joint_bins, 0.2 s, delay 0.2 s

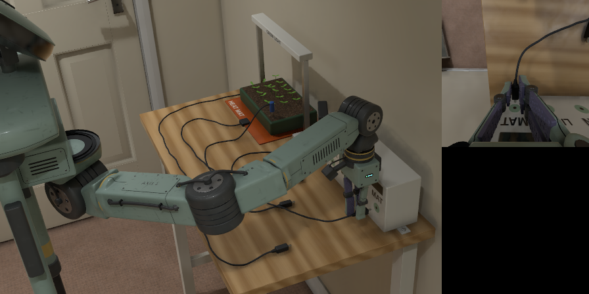R joints 56 101 -86 74 -81 96 -162, 803 -193 883, 0 0 -100, -1 100 0, 13. Torso joints 595. Camera 208 -1187 1811, 24 81 -54, 94 -34 -9

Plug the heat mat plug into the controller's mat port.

124 128 127 121 127 128 125 0 128
